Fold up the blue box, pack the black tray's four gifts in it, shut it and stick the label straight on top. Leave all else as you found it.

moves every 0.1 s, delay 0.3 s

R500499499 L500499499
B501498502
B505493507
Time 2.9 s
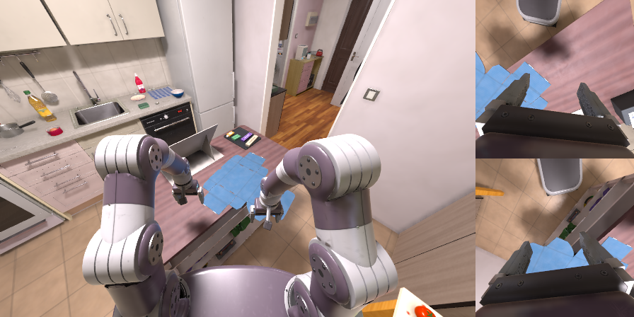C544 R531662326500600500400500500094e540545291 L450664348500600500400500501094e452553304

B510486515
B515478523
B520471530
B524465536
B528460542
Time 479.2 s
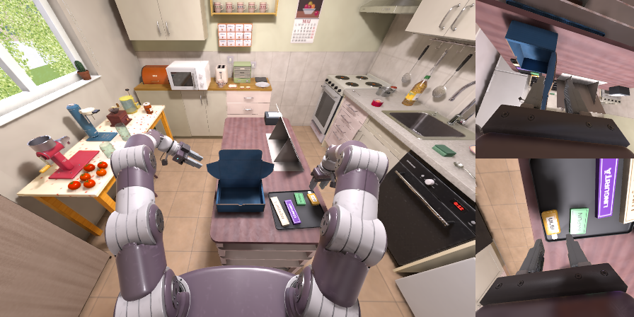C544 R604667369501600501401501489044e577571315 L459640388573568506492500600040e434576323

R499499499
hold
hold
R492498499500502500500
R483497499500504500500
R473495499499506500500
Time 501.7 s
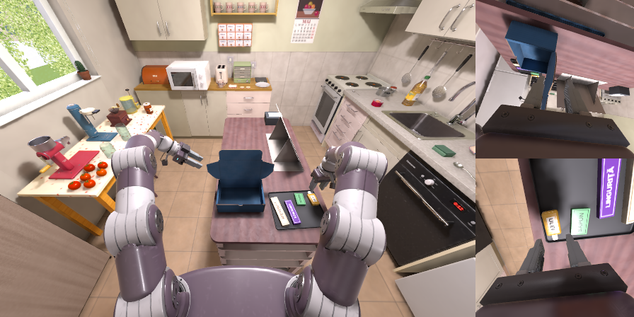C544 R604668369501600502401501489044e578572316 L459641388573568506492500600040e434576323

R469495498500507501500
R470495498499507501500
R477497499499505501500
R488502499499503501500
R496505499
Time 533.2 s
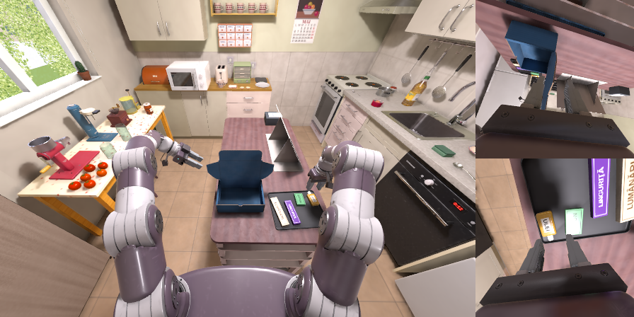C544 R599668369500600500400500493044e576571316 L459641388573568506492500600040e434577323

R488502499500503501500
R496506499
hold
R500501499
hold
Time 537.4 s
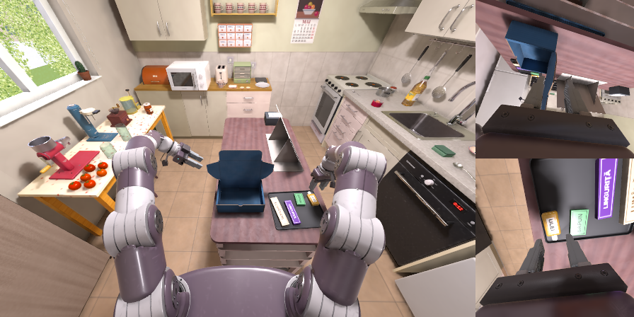C544 R604668368500600499401500489044e578572316 L459641388573568506492500600040e434577323

R491498499500502500500
R482497499500504500500
R474495499500506500500
R469495499500508500500
R471495499500507500500
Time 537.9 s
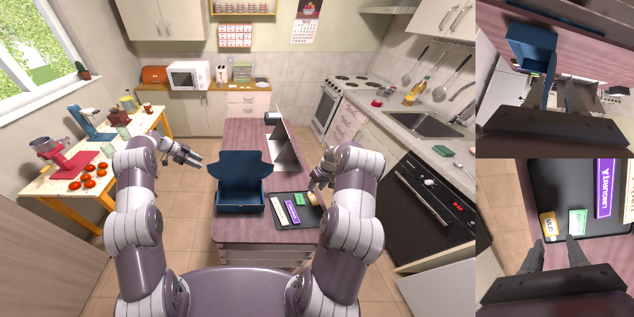C544 R602669368500600499400500491044e577572316 L459641388573568506492500600040e434577323

R477497499500505500500
R488501499500503501500
R496505499
R500505499
hold
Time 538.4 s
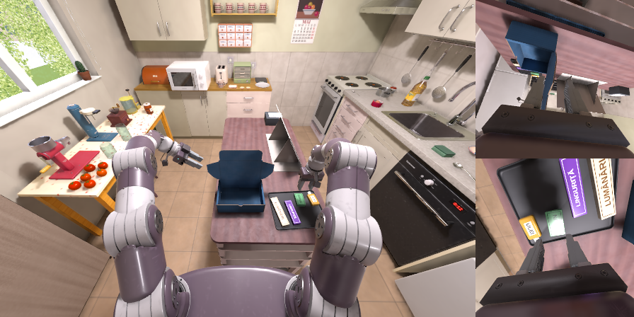C544 R588667369501600500400501502044e570568316 L459641388573568506492500600040e435577323

hold
hold
R508498499500498500500
R517497499500496500500
R526496499501494500500
R531495499501493499500
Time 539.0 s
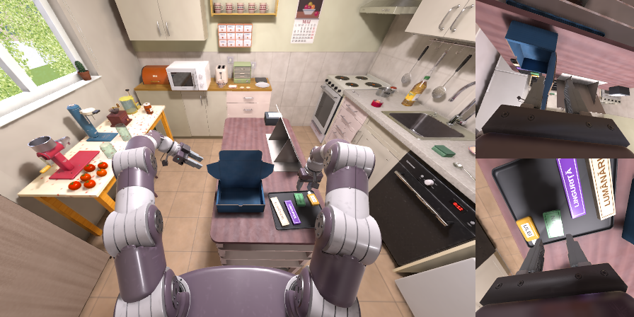C544 R588669369500600499400500503044e570569316 L459641388573568506492500600040e434577323

R529496499500493499500
R522497499500494500500
R512501499
R504505499
R500504499
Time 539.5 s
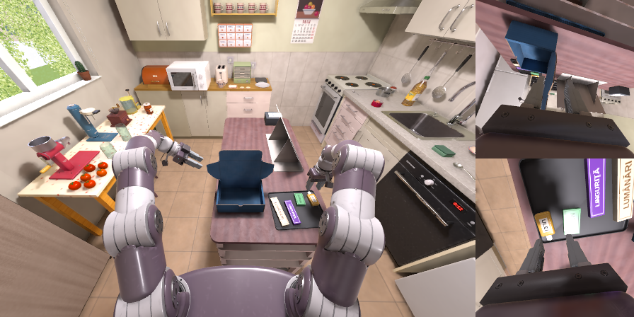C544 R601667369500600500400500492044e576571316 L459641388573568506492500600040e434577323

hold
hold
hold
R492498499500502500500
R483497499500504500500
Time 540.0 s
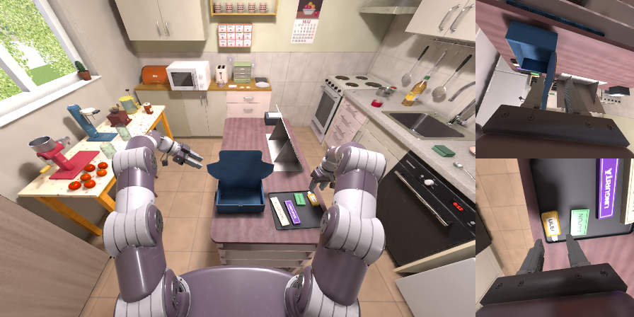C544 R604669368500600500401500489044e578573316 L459641388573568506492500600040e434577323

R473496499500506500500
R468496499500507500500
R471496499500507500500
R478497499500505500500
R487501499500503500500
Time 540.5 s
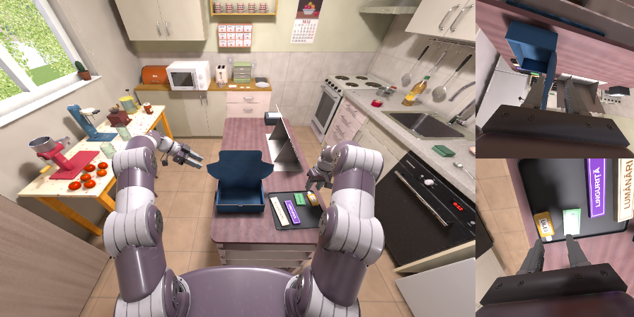C544 R597668369500600500400500495044e574570316 L459641388573568506492500600040e434577323

R496505499
R500505499
hold
hold
hold
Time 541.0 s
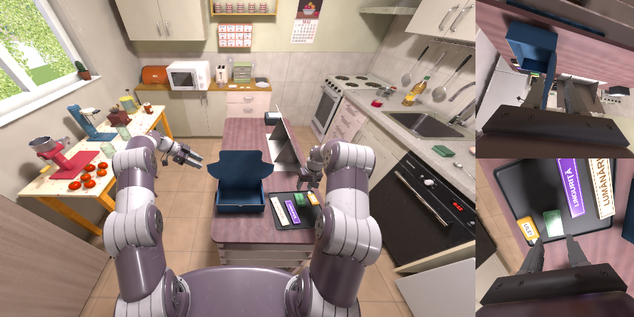C544 R588668369501600500400501503044e569568316 L459641388573568506492500600040e434577323

R508498499500498500500
R517497499500496500500
R526496499500494500500
R531495499500492500500
R529495499500493500500
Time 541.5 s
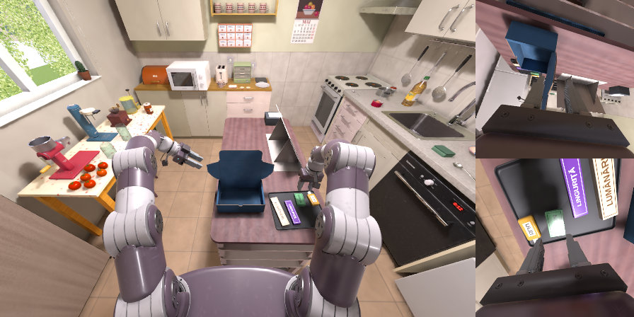C544 R590669369500600500400500501044e570569316 L459641388573568506492500600040e435577323

R522497498500495500500
R512501499500497500500
R504505499
R500504499
hold
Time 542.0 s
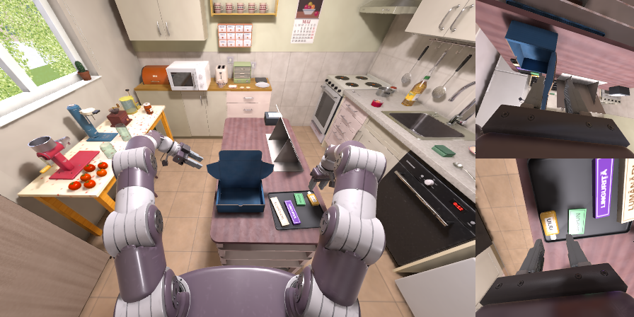C544 R604667368499600499401499490044e577572316 L459641388573568506492500600040e434577323

hold
hold
R492498499501502500500
R483497499501504500500
R473496499500506500500
R468495499500508500500
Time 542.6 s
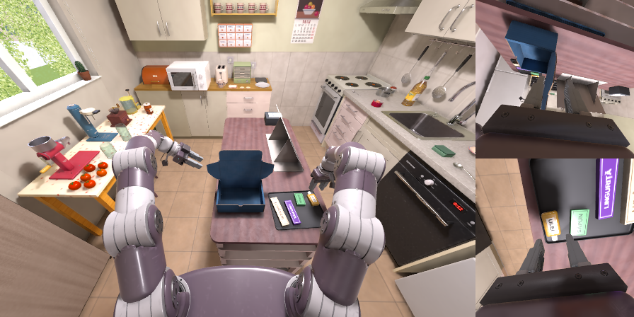C544 R604669369500600499401500489044e578573317 L459641388573568506492500600040e434577323

R471495499500507500500
R478497499500505500500
R488502499
R496505499
R499505499
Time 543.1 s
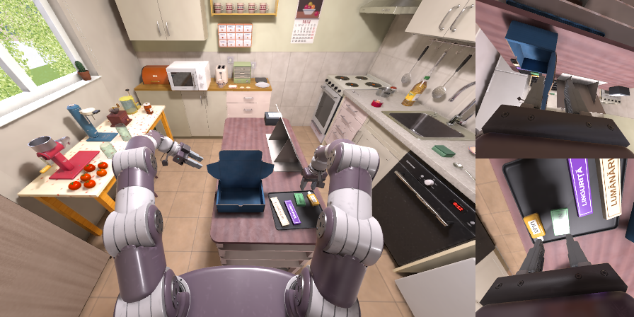C544 R591667369500600500400500500044e571568316 L459641388573568506492500600040e434577323

hold
R500499499500501500500
hold
R500499498500500500500
R502499498
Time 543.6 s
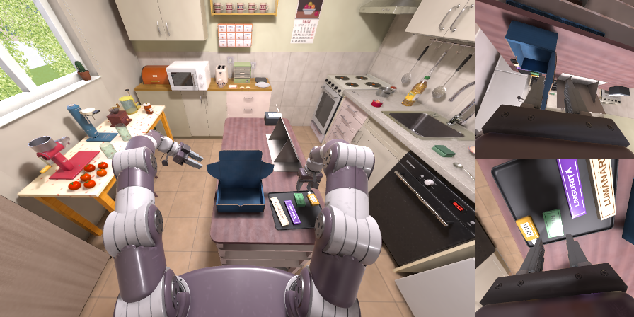C544 R588669369500600500400500502044e569569316 L459641388573568506492500600040e434577323

R509498499500498500500
R517497499501496500500
R526496499501494500500
R531496499501493499500
R529496499501494499500
